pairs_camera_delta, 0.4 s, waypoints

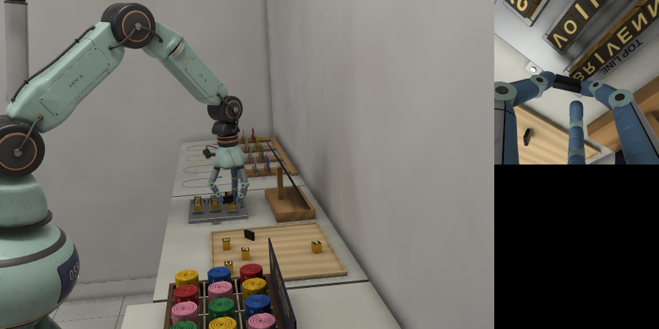R -41 89 1489, 8 96 26, 94 -16 29, 30, tips 0 -36 147, 9 6 148, -20 11 147. Base. Camera 1326, -6 -96 -25

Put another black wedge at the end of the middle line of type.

position x=-45 y=-21 z=+92 rotation rx=+2.1 ry=+22.5 rz=+6.0 grip=-15 thumb thumb_x=+0 thumb_y=+10 thumb_z=-3 index index_x=-4 index_y=-13 index_z=-5 middle middle_x=+0 middle_y=+0 middle_z=+0 | base forward=+0 left=+0 turn_left=+0.0
